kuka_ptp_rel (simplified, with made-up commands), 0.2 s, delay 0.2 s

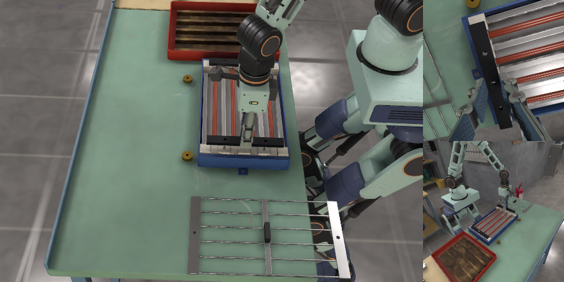R joints -23 24 8 122 -6 35 35, 377 207 84, 0 1 -100, 1 -100 -1, 22. Torso joints 329. Base. Camera 476 982 941, -2 -66 -75, -100 -2 4

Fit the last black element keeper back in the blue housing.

PTP_REL {A1 -0.09, A2 0.47, A3 -0.10, A4 0.09, A5 -0.12, A6 -0.57, A7 0.10}
GRIP(13.2)
